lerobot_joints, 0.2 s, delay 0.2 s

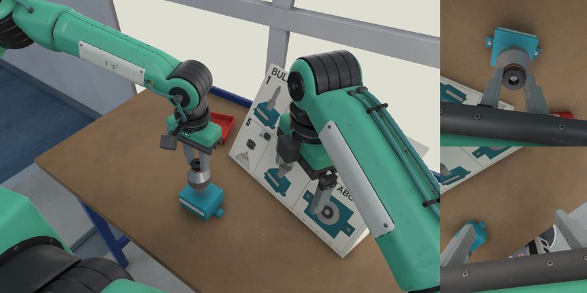R joints -31 97 54 121 107 -106 86, 408 -444 1061, 0 0 -100, -74 -67 0, 110. L joints 117 -13 -105 83 -60 74 76, 449 -218 982, 0 0 -100, 21 98 0, 29. Torso joints 553. Base. Camera 47 -446 1480, 66 28 -70, 37 -93 -2
{"right_j1.pos": -30.9, "right_j2.pos": 97.1, "right_j3.pos": 54.0, "right_j4.pos": 121.0, "right_j5.pos": 107.3, "right_j6.pos": -106.1, "right_j7.pos": 86.2, "right_grip.pos": 100, "left_j1.pos": 117.4, "left_j2.pos": -12.8, "left_j3.pos": -105.3, "left_j4.pos": 83.4, "left_j5.pos": -60.0, "left_j6.pos": 73.8, "left_j7.pos": 75.8, "left_grip.pos": 26, "t1.pos": 553.3, "forward.pos": 0.0, "left.pos": 0.0, "turn_left.pos": 0.0}

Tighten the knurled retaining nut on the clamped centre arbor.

{"right_j1.pos": -30.8, "right_j2.pos": 97.2, "right_j3.pos": 54.1, "right_j4.pos": 121.1, "right_j5.pos": 107.4, "right_j6.pos": -106.2, "right_j7.pos": 86.3, "right_grip.pos": 100, "left_j1.pos": 112.1, "left_j2.pos": -11.3, "left_j3.pos": -99.9, "left_j4.pos": 83.8, "left_j5.pos": -66.5, "left_j6.pos": 78.7, "left_j7.pos": 27.6, "left_grip.pos": 1, "t1.pos": 552.9, "forward.pos": 0.0, "left.pos": 0.2, "turn_left.pos": 0.0}
